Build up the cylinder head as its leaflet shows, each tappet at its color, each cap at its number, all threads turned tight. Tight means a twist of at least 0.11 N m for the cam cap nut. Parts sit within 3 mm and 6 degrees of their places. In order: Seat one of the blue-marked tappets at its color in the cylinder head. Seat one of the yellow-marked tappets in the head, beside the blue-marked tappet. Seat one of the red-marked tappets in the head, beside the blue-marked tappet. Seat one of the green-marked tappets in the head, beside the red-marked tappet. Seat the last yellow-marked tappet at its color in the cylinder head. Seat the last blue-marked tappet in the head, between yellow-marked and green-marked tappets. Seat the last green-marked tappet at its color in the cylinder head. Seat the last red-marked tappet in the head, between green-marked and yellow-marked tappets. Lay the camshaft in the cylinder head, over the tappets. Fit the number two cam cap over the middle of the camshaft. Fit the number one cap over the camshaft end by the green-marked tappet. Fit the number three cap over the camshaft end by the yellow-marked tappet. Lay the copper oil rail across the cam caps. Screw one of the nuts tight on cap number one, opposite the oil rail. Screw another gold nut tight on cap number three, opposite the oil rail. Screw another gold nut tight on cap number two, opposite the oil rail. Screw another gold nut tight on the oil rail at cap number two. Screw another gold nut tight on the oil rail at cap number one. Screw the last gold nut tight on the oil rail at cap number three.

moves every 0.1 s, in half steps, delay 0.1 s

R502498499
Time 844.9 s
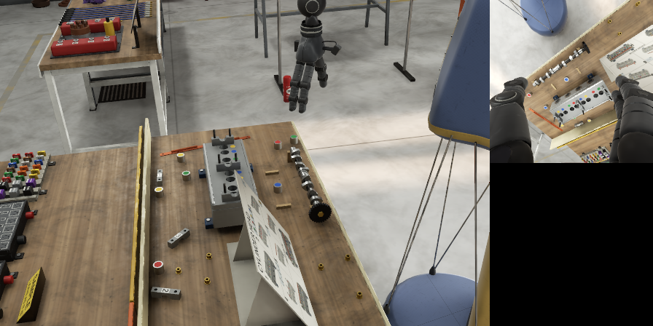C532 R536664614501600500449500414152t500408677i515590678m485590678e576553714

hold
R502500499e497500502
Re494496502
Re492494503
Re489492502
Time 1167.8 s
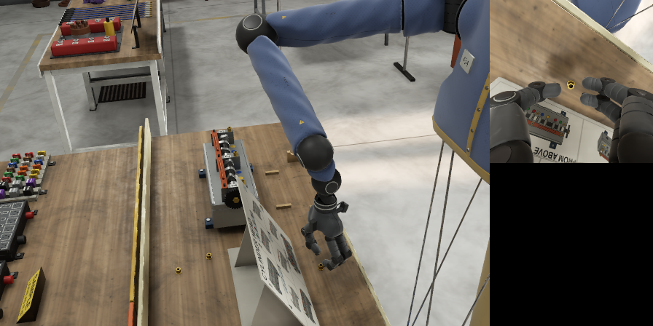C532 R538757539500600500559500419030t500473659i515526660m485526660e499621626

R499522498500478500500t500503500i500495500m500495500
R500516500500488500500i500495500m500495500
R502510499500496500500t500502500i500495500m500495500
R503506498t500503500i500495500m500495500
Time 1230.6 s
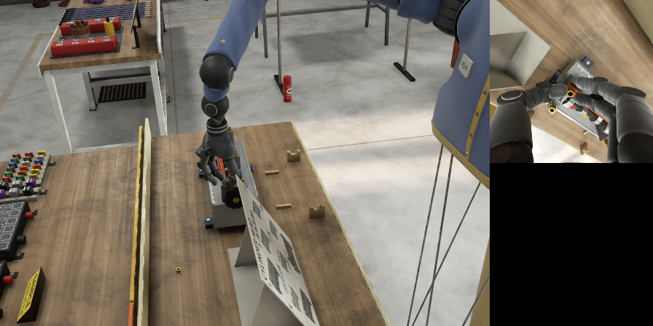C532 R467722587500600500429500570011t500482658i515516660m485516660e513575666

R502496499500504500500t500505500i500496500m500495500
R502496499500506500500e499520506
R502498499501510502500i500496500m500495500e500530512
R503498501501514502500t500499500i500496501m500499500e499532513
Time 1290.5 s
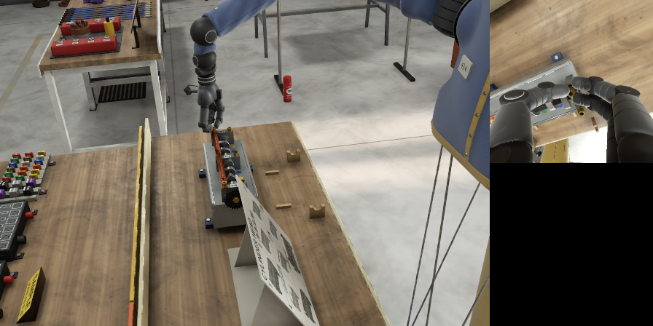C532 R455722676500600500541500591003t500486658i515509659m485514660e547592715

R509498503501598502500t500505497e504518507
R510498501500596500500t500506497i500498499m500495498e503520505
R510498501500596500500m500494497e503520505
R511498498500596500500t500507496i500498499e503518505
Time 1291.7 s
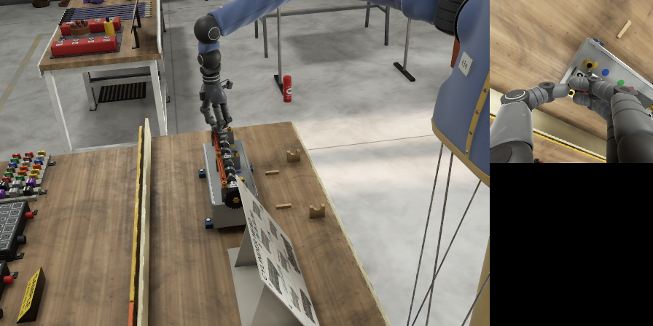C532 R459722676500600500552500415001t500486660i515506657m485513661e552600720

R502500489500594500500e495516496
R501500490500596500500e492512495
R500498488500594500500e495516496
R498500489500594500500e491512494
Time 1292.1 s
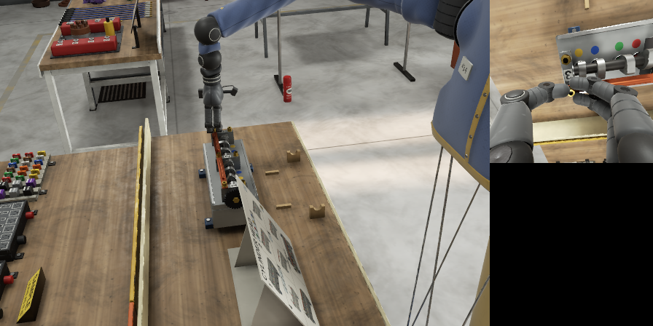C532 R459722675500600500483500401001t500486660i515506657m485513661e552603720

R496498491500594500500t500509495i500498500e494516494
R496498491498596501500e492512495
R496498493498596501500e492514495
R494498494500596500500e491510494
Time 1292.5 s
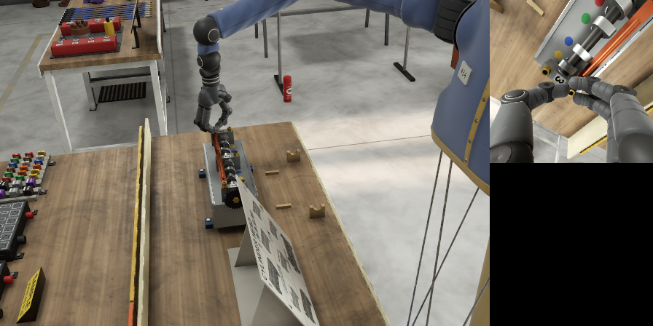C532 R458722674500600500423500436001t500486660i515505657m485514661e552605719

R494500494500594500500e491514494
R493498497500594500500e494518494
R492498498498598501500
R493498500501600502500
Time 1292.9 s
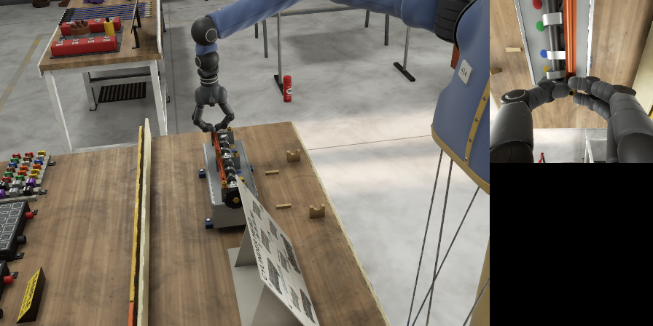C532 R457722673500600500400500503000t500486659i515504657m485514661e551607718

R494498502501600502500e494508494
R497498502500576500500
R498498501498536501500
hold
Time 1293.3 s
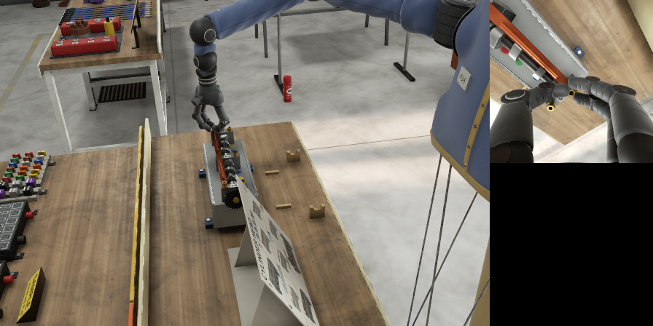C532 R455722674500600500425500566000t500486660i515504657m485514661e550609718

hold
hold
R501498497500478500500t500504497m500495498e493484493
R502498496500454500500t500501500m500499500
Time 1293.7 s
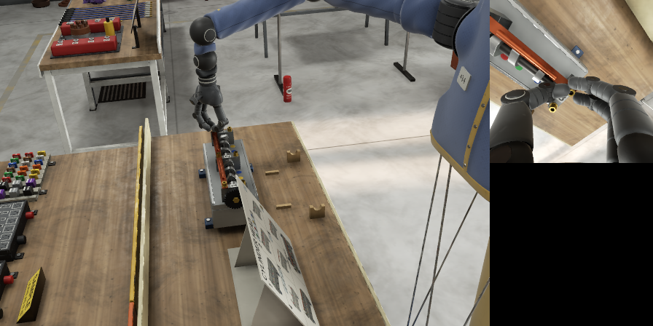C532 R455722674500600500427500569000t500486660i515504657m485514661e551609719

R505498497501430502500t500498500i500502500m500502500e494484494
R508498497501410502500t500497500i500503500m500503500
R509498496500402500500t500496500i500505500m500505500
R511498498502402499500t500496500e498492497
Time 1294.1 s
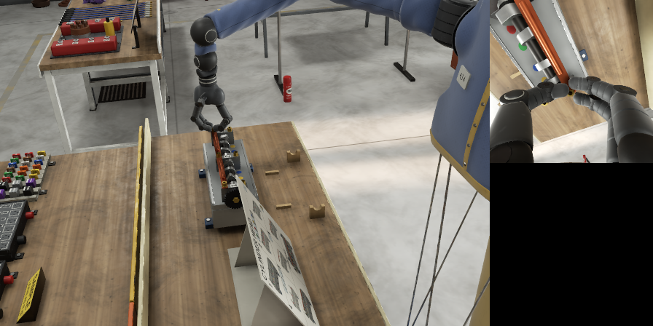C532 R456722673499600500404500528004t500484660i515505657m485515661e550605718

R508492497500404500500t500498500i500505501m500501500e498486497
R509494499500404500500t500500499i500506501e499490498
R510496501500404500500i500506502m500499499e499492498
R510498501500402500500t500501499m500499499e499492498
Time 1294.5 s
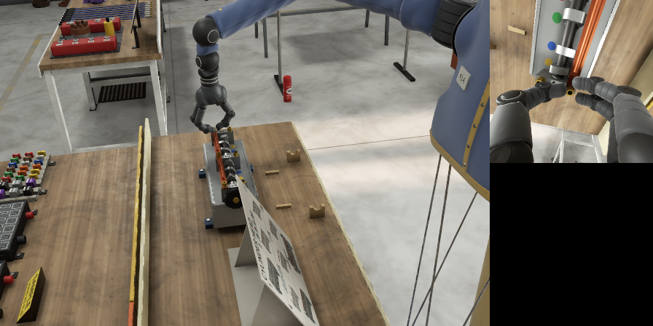C532 R457722673500600500410500456011t500481659i515511658m485518661e551602718

R508496502502404499500i500503501e498492497
R505496504502406499500m500499500
R505496504500410500500
R506496506500410500500
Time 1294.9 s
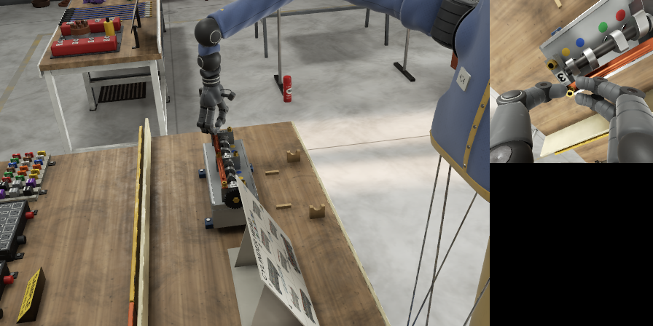C532 R458722674500600500461500408012t500482659i515516660m485517660e551600718

R504498507500406500500
R501496504500404500500
R499494503500404500500e493490493
R499496503501404502500
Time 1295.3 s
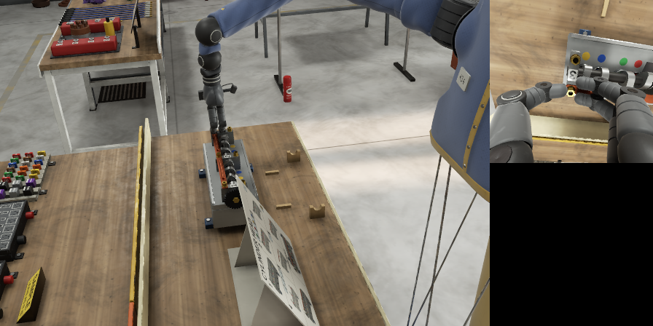C532 R459722676500600499530500405012t500482659i515516660m485516660e552600719

R501496504503404501500
R499496506502404499500e489488490
R497496502500404500500
R496498501500404500500e488484489
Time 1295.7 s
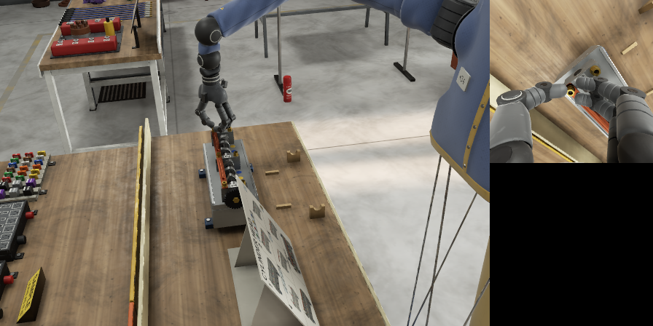C532 R458722677500600500586500448012t500482659i515516660m485516660e551596718

R497498499500404500500
R494494499500404500500
R496496498501404502500e487486484
R496496498501404502500
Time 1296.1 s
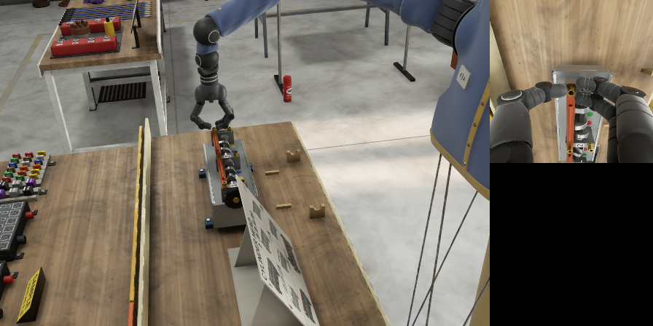C532 R456722677500600500598500518012t500482659i515516660m485516660e550593716

R497494495500404500500
R497494492500402500500e482480480
R497498492502402499500
R497496492502400499500
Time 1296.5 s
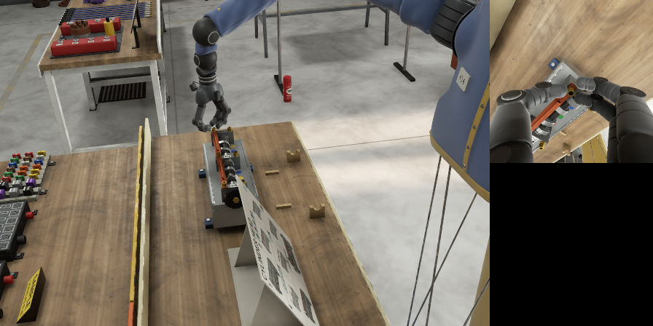C532 R455722677500600500561500579012t500482659i515516660m485516660e548588713

R499496491500400500500
R503496493500410500500e488482486
R504496495500446500500
R502494496
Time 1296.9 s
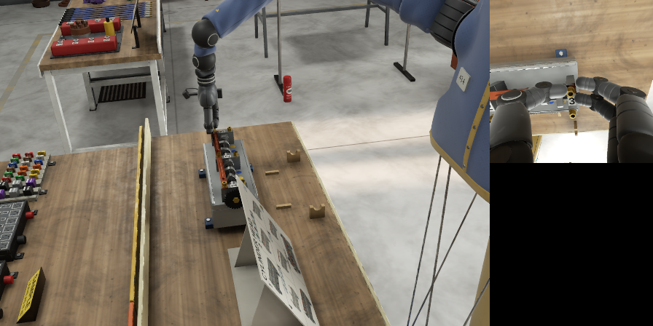C532 R455722675500600500493500600012t500482659i515516660m485516660e545583710

R503498498500498500500
hold
hold
R503496498501504502500t500505500i500496500m500495500
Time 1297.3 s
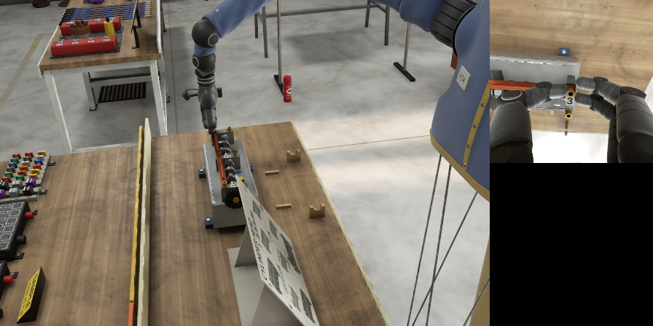C532 R454722675500600500485500599012t500482659i515516660m485516660e545582709

R504496499501508502500e502520506
R503496501500514500500t500505500i500496500m500495500e502528511
R503496501500520500500t500499500i500496501m500500499
R503496501500530500500i500496500m500500499e502532511
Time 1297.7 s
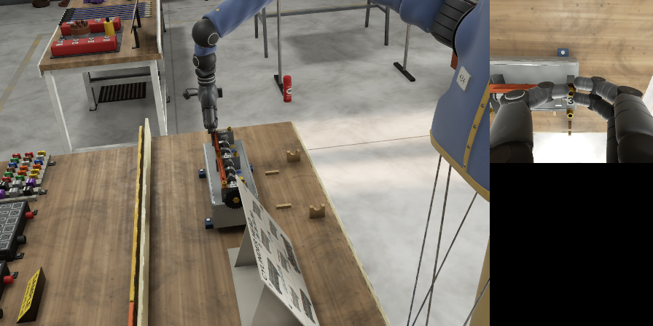C532 R454722675500600500493500600005t500485659i515512660m485513661e546585711

R504498502500544500500i500495500
R505498504498566501500t500502499i500500499m500498499
R505496504498586501500t500504498i500500499m500496499
R508496505500596500500e502522506
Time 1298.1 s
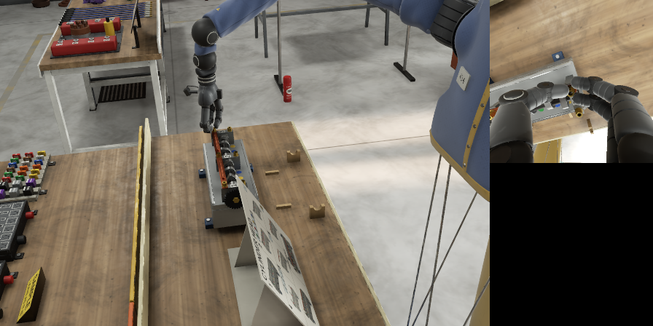C532 R455722676500600500533501594004t500485659i515509660m485514660e548590714

R508496505500598500500t500505498e501518504
R508498502500600500500i500499499m500496498e502520506
R510498501500598500500t500506497i500498499m500495498
R510498501500598500500
